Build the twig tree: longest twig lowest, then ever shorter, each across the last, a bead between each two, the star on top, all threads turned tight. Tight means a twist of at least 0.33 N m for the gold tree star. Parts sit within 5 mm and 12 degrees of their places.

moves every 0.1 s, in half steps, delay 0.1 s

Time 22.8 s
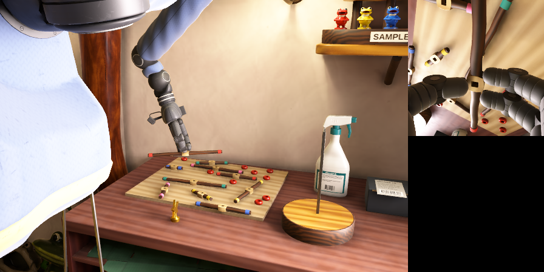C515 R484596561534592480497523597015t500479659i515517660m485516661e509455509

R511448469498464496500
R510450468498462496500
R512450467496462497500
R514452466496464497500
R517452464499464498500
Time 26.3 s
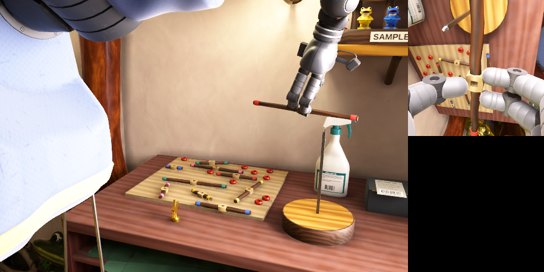C515 R562542475485593533448521417015t500479659i515516660m485515660e596455342

R536496457497480499500e496560462
R526496468497486499500e497540472
R517494480499492498500
R506496490
hold
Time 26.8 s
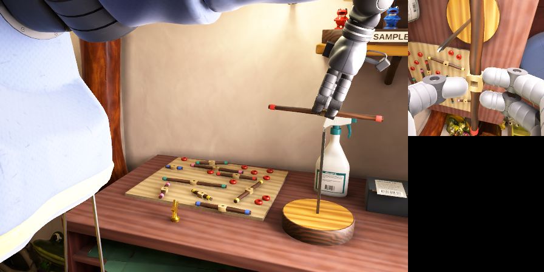C515 R571541465480593530461521410015t500479659i515516660m485516660e595470332

hold
R501500506499498498500
R507504514499496498500
R512510528500494500500e507490523
R515514537500492500500e510488533
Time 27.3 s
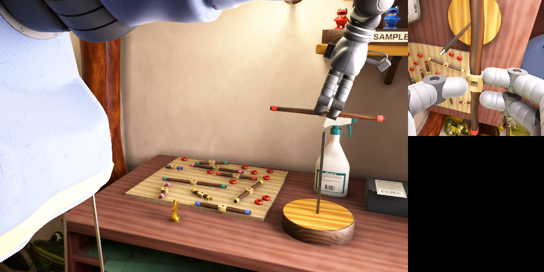C515 R572542468480593529463520409015t500479659i515516660m485516660e596468334

R517514538500492500500e509484536
R515510533500492500500e508484532
R509506522502494499500e503488523
R506502515
R501498506502498499500
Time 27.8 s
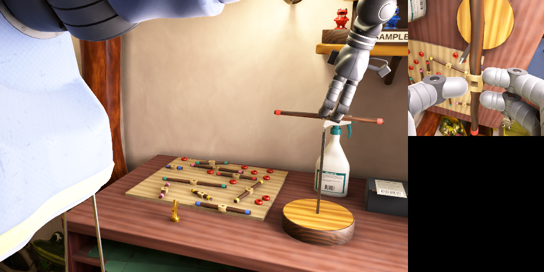C515 R577546477477593527469520407015t500479659i515516660m485516660e598463344

hold
hold
hold
R499498507501502497500
R499502516
R501508524502502495500
